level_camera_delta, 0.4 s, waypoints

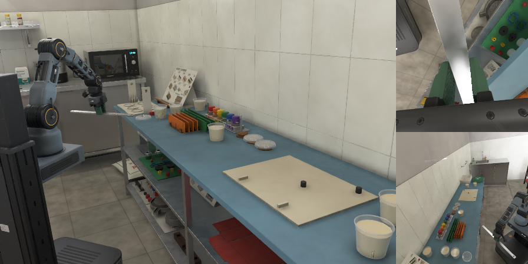R -578 450 1917, 7 98 17, 36 -18 92, 24. Base. Camera 1390, -1 30 95, 100 4 0

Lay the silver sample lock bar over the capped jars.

R501499499500500500477 B519500515
